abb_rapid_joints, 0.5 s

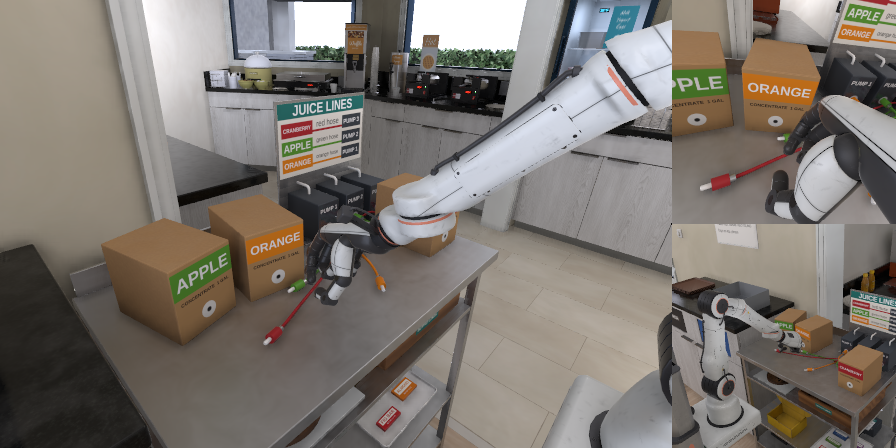R joints -7 3 132 -96 2 135, 613 107 64, 21 39 -90, 91 -42 3, 14, tips 25 42 154, 24 92 157, 9 62 105, -14 57 94, -30 55 85. Torso joints 466. Base. Camera 172 521 504, 62 -66 -44, -72 -69 2
MoveAbsJ [-7.1,2.6,132.2,-96.2,2.2,134.9], vmax, fine, tool0;
g_MoveTo 14.3;
Set_thumb [24.7,41.5,154.4];
Set_index [24.3,92.2,156.7];
Set_middle [9.3,62.0,105.1];
Set_ring [-13.7,57.0,93.7];
Set_little [-30.2,55.3,84.6];
Set_torso [466.2];
Set_base [0.0,0.0,0.0];

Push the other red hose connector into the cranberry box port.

MoveAbsJ [-3.9,5.1,129.0,-93.0,-9.4,127.8], vmax, fine, tool0;
g_MoveTo 14.4;
Set_thumb [24.4,41.0,154.0];
Set_index [24.2,91.8,156.3];
Set_middle [9.3,62.2,104.8];
Set_ring [-13.8,57.1,93.9];
Set_little [-29.9,55.3,84.6];
Set_base [0.1,0.0,0.0];
